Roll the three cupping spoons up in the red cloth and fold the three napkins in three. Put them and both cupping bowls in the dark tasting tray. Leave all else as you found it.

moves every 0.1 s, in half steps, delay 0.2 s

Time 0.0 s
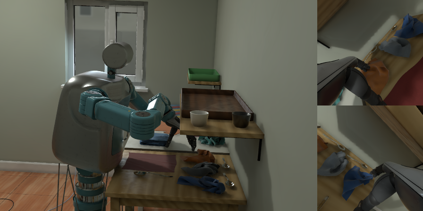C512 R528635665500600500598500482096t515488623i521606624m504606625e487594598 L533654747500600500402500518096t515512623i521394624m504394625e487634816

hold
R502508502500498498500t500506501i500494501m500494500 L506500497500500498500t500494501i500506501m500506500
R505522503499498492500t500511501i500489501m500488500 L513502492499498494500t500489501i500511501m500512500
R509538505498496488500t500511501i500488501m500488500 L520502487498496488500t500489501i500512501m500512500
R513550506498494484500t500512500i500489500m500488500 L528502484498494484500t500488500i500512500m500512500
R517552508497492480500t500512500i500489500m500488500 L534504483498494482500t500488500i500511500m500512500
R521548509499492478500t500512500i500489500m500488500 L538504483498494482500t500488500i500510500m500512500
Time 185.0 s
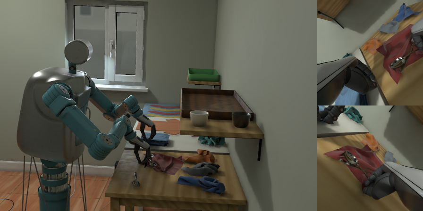C512 R484675724499600500600501494004t515537624i521556625m504556625e442635654 L489660773499600500400499506005t515464624i521443625m504444625e432638835

Ri500503500
Rt499499500m500502500
R497504496
R493504493500496500500
R486504486500494500500i500501501m501501501
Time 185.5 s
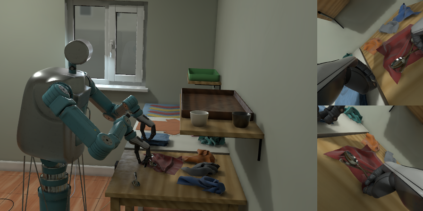C512 R484675724499600500600501494004t515537625i521557625m504557625e442635654 L489660773499600500400499506005t515464624i521443625m504444625e432638835

R481504482498492502500t500498500i500500501
R477504481498490502500
R475506479500488502500t500499500i500499500
R475506477500488502500m500499500
R474506475498490502500t500501500
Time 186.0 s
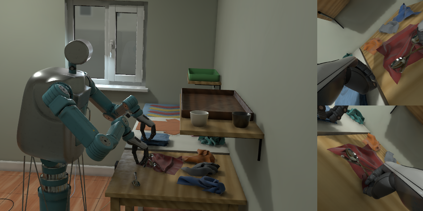C512 R481675721499600500600501500007t515536624i521558626m505559626e440635650 L489660773499600500400500506005t515464624i521443625m504444625e432638835

R477504477498490502500i500499500
R477504477500488502500m499499500
R477506477500488502500i499499499
R475506477498488502500
R475504477498488502500m500500499
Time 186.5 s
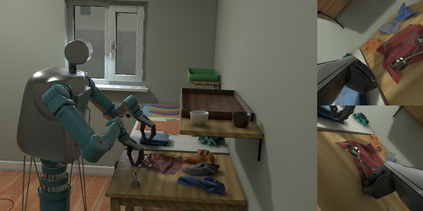C512 R475675716498600500599502510005t515537624i521557626m504557626e436633641 L489660773499600500400499506005t515464624i521443625m504444625e432638835

R477504477500486502500
R477504477500486500500i501501500
R477504477500484500500t500499500
R477504477500484502500m500500501
R479504477500486502500i500500501
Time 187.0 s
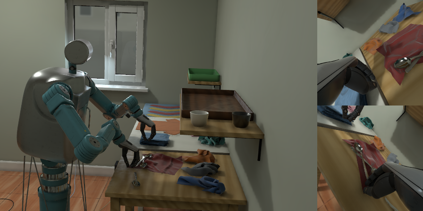C512 R469675710498600499598502522004t515538624i521557625m504557625e431631633 L489660773499600500400499506005t515464624i521443625m504444625e432638835

R481504478500488500500
R481506480500488500500
R486506484498490502500
R488506488498494502500
R491506491498496502500
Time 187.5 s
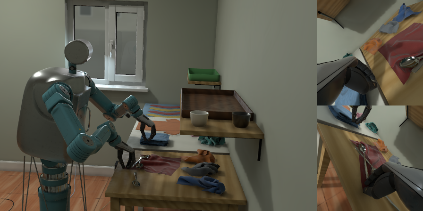C512 R464675705499600500594501534005t515537624i521557626m504557625e425627624 L489660773499600500400500506005t515464624i521443625m504444625e432638835

hold
Ri500499499
hold
hold
Rm501501500
